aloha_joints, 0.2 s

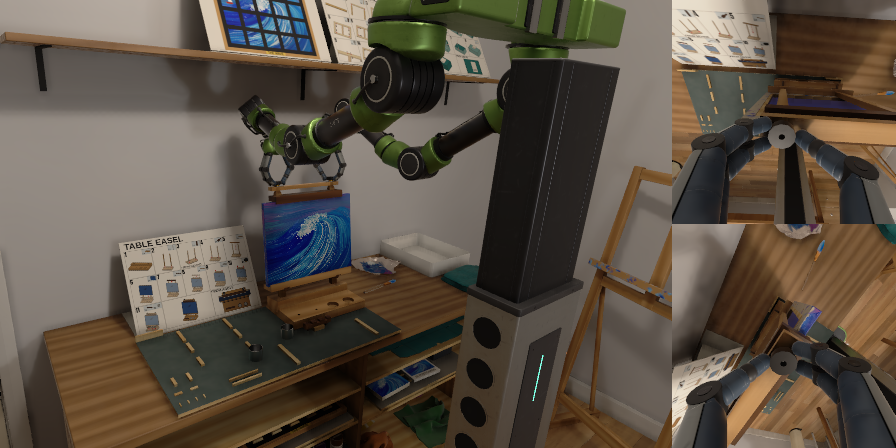R joints -6 48 71 20 -91 156, 727 -114 458, -15 0 -99, -79 -60 12, 24, tips 0 -23 144, 12 17 146, -12 18 146. L joints -4 59 48 43 -107 107, 729 104 459, -14 0 -99, -4 -100 0, 24, tips 0 20 143, 12 -22 146, -12 -20 146. Torso joints 805. Base. Camera -545 857 773, 75 -59 -29, -61 -79 6
[-0.070, 1.021, 0.835, 0.744, -1.870, 1.875, 0.19, 0.000, 0.020, 0.143, 0.012, -0.022, 0.146, -0.012, -0.020, 0.146, -0.105, 0.830, 1.235, 0.346, -1.581, 2.724, 0.19, 0.000, -0.023, 0.144, 0.012, 0.017, 0.146, -0.012, 0.018, 0.146, 0.805, 0.000, 0.000, 0.000]

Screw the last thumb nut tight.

[-0.091, 0.885, 1.120, 0.553, -1.663, 2.394, 0.18, 0.000, 0.019, 0.143, 0.012, -0.021, 0.146, -0.012, -0.019, 0.145, -0.063, 0.919, 1.045, 0.652, -1.746, 2.210, 0.18, 0.000, -0.022, 0.144, 0.012, 0.016, 0.145, -0.012, 0.018, 0.145, 0.805, 0.000, 0.000, 0.000]
